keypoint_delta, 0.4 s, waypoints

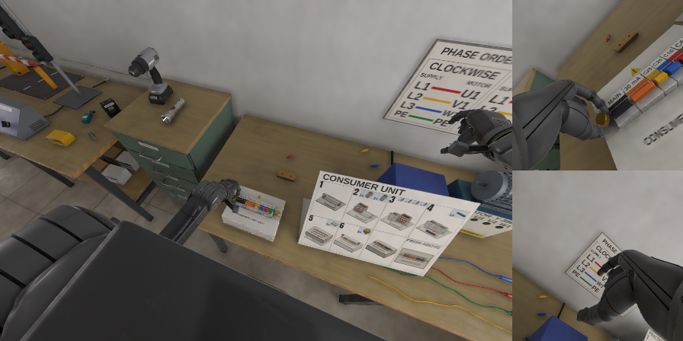R 452 314 318, 17 89 43, 33 -46 82, 42, tips 13 2 104, 13 77 105, 5 37 63, -8 34 56, -18 33 50. L -87 647 329, 0 100 0, -36 0 -93, 5, tips 1 -26 105, 24 -48 104, 6 -38 58, -8 -34 53, -18 -34 47. Base. Head 22 55. Camera 1506, 0 82 57, 100 0 0

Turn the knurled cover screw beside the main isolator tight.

R501500499502498504499502496t500501500m500500500r500500500l500500500 L502499499498501496502501504t514500499i489497500m500500499r500500500l500500500 B500500500
